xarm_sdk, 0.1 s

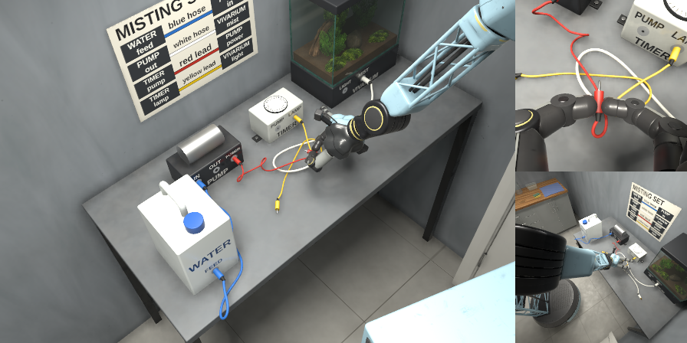R 794 10 76, 50 41 -76, 70 -71 8, 4, tips 0 -17 158, 30 126 155, 0 10 160, -30 125 156. Camera -18 392 1106, 61 -17 -78, -36 -93 -8
arm.set_servo_cartesian([793.9, 10.3, 75.8, 174.1, -40.0, 48.6])
arm.set_gripper_position(21)
arm.move_thumb(0.0, -16.7, 158.5)
arm.move_index(30.3, 126.3, 155.5)
arm.move_middle(0.0, 10.4, 160.2)
arm.move_ring(-30.3, 125.2, 156.5)

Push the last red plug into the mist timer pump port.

arm.set_servo_cartesian([800.0, 9.9, 76.5, 173.7, -39.6, 37.3])
arm.set_gripper_position(0)
arm.move_thumb(0.0, -1.8, 149.0)
arm.move_index(30.3, 128.2, 153.6)
arm.move_middle(0.0, -12.2, 144.9)
arm.move_ring(-30.3, 124.4, 156.3)
